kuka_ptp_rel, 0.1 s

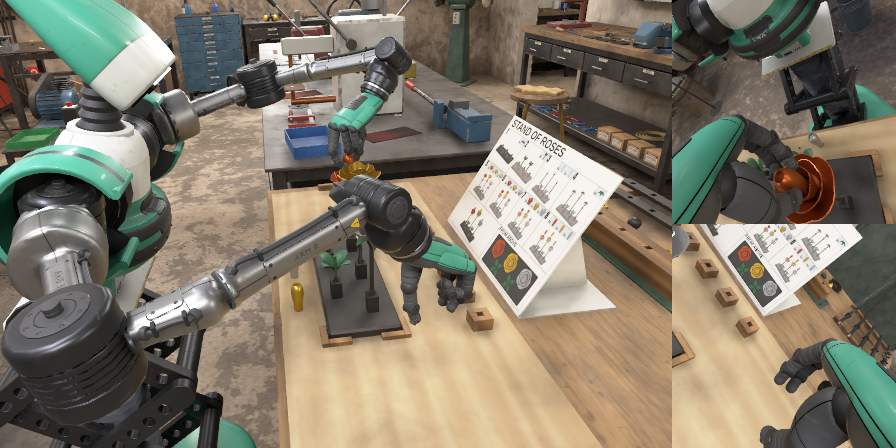R joints 95 75 -73 105 89 -63 4, 549 -302 165, 1 0 -100, 90 44 1, 43, tips 15 18 125, 24 76 126, 6 76 125, -10 41 66, -21 39 60. L joints 114 29 -89 67 134 -114 -103, 495 122 240, 0 0 -100, 90 44 0, 16, tips 15 -31 124, 24 -62 125, 6 -62 126, -10 -43 56, -22 -42 51. Torso joints 190. Base. Camera 360 -895 598, 9 89 -44, 99 -12 -4

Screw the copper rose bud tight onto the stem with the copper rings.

R: PTP_REL {A1 0.14, A2 0.05, A3 0.11, A4 0.05, A5 0.07, A6 -0.15, A7 0.01}
R: GRIP(43.2)
L: PTP_REL {A1 0.41, A2 0.94, A3 -0.27, A4 0.96, A5 0.67, A6 1.57, A7 2.23}
L: GRIP(17.5)
L: SET_thumb({thumb_x 0.0, thumb_y 2.6, thumb_z 0.5})
L: SET_index({index_x 0.1, index_y -1.3, index_z 0.5})
L: SET_middle({middle_x 0.0, middle_y -1.7, middle_z 0.6})
SET_torso({t1 -1.0})
